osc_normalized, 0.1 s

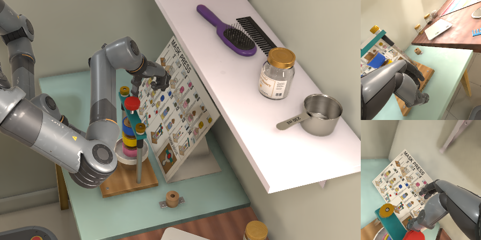R 539 7 272, 0 0 -100, 94 34 0, 75, tips 21 2 125, 28 94 125, 6 94 125, -13 40 67. L 307 -58 81, -1 0 -100, -91 42 1, 34, tips 17 -21 124, 26 -72 125, 6 -72 125, -13 -40 66. Base. Camera 137 -1202 1350, 29 67 -68, 94 -32 8

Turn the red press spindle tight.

[-0.020, -0.068, -0.004, 0.000, 0.000, 0.000, -0.54, -0.007, 0.001, 0.002, 0.000, 0.000, 0.000, 0.000, 0.000, 0.000, 0.000, 0.000, 0.000, 0.000, 0.000, 0.000, 0.000, 0.000, 0.000, 0.29, 0.000, 0.000, 0.000, 0.000, 0.000, 0.000, 0.000, 0.000, 0.000, 0.000, 0.000, 0.000, 0.000, 0.000, 0.000]
